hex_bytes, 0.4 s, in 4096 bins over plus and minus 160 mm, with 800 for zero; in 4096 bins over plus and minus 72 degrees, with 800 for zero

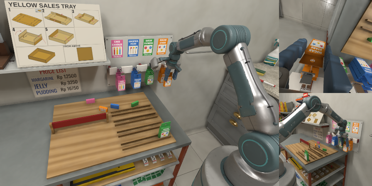R 236 543 983, -7 98 17, -94 0 -35, 54. Base. Camera 1507, 4 57 82, 100 -7 0

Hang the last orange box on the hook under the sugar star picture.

6F980A85080080080068E800800800
